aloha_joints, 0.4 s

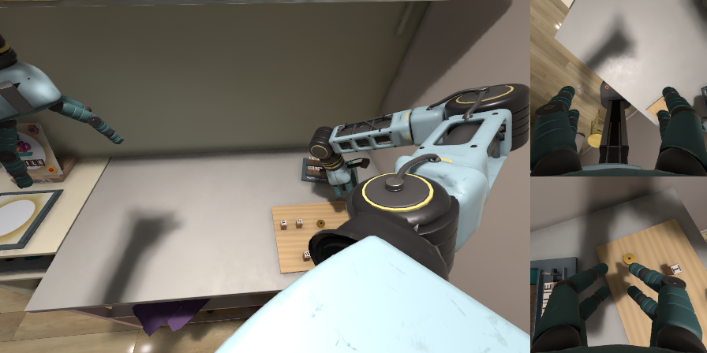R joints 62 103 -98 112 72 -88 -103, 181 -553 901, -49 -27 -83, -46 89 -1, 26, tips 19 -21 131, 19 21 131, -19 21 131, -19 -21 131. L joints 122 -5 -107 48 -54 99 -40, 513 -31 1225, 0 0 -100, 0 -100 0, 112, tips 19 66 131, 19 -66 131, -19 -66 131, -19 66 131. Torso joints 760. Base. Camera 106 -60 1457, 44 -48 -76, -74 -68 0
[2.131, -0.083, -1.860, 0.832, -0.940, 1.720, -0.692, 1.00, 0.019, 0.066, 0.131, 0.019, -0.066, 0.131, -0.019, -0.066, 0.131, -0.019, 0.066, 0.131, 1.085, 1.797, -1.705, 1.948, 1.257, -1.537, -1.804, 0.23, 0.019, -0.021, 0.131, 0.019, 0.021, 0.131, -0.019, 0.021, 0.131, -0.019, -0.021, 0.131, 0.760, 0.000, 0.000, 0.000]

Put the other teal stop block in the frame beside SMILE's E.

[2.131, -0.082, -1.860, 0.834, -0.941, 1.717, -0.691, 1.00, 0.019, 0.066, 0.131, 0.019, -0.066, 0.131, -0.019, -0.066, 0.131, -0.019, 0.066, 0.131, 1.040, 1.664, -1.769, 2.243, 1.296, -1.714, -1.336, 0.23, 0.019, -0.021, 0.131, 0.019, 0.021, 0.131, -0.019, 0.021, 0.131, -0.019, -0.021, 0.131, 0.760, 0.000, 0.000, 0.000]
